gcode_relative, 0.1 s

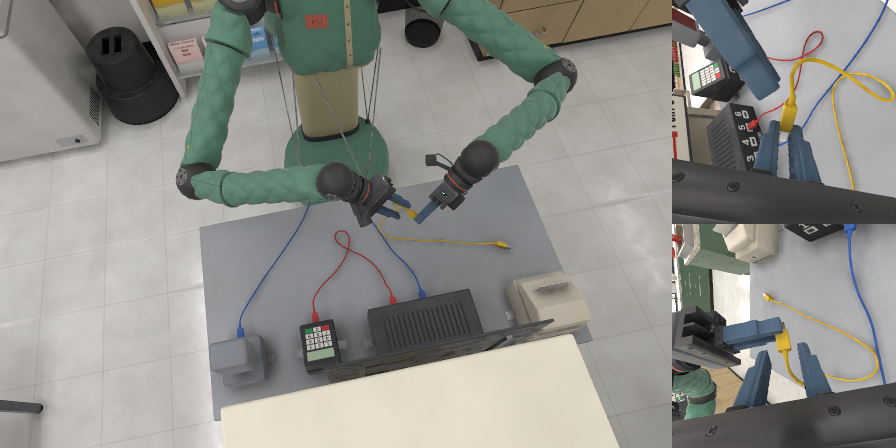R 774 59 1052, 19 74 -65, 27 -67 -69, 31. L 795 109 1026, 27 -67 -69, -54 50 -68, 12. Base. Camera 1260 -152 2096, -42 4 -91, 19 98 -5

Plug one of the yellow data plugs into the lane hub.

T1 G91 G1 X0.3 Y3.5 Z-3.0
T2 G91 G1 X0.0 Y0.0 Z0.0 A0.0 B0.0 C0.0 S0.0
